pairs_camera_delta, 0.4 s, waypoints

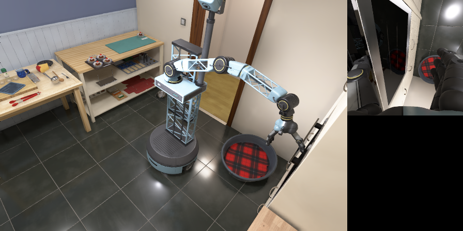R 658 172 1234, 18 87 46, -69 -22 69, 152, tips 0 -95 173, 30 86 178, 0 86 178, -30 85 178. Base. Camera 2085, 5 -75 -66

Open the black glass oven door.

position x=-37 y=-16 z=+36 rotation rx=-2.8 ry=+1.9 rz=-2.3 grip=-10 thumb thumb_x=+0 thumb_y=+12 thumb_z=+5 middle middle_x=+0 middle_y=-1 middle_z=+0 ring ring_x=+0 ring_y=+0 ring_z=+0
